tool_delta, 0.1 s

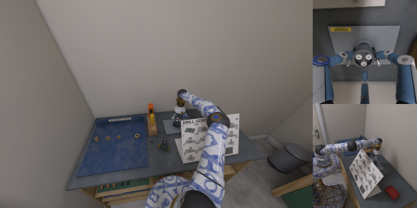R 188 655 640, 0 100 0, -92 0 38, 61, tips 0 -39 142, 33 19 141, -33 19 141. Base. Camera 753, 0 61 79, 100 0 0

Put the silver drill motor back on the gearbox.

R510513452500500503493t500505493i497498494m504498494 B500500500
